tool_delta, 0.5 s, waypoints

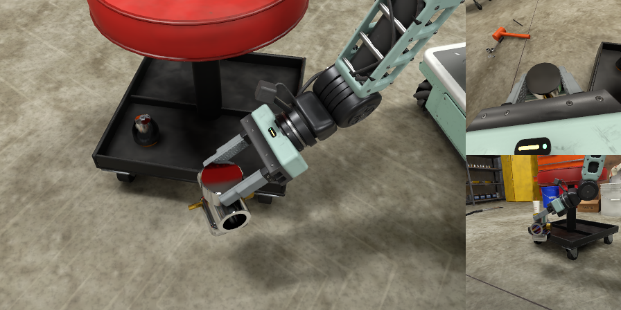R -31 543 413, -82 47 -32, -36 0 93, 60. Camera 775, -2 76 65, 100 2 0

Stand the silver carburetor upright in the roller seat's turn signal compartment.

R477583408471500515490
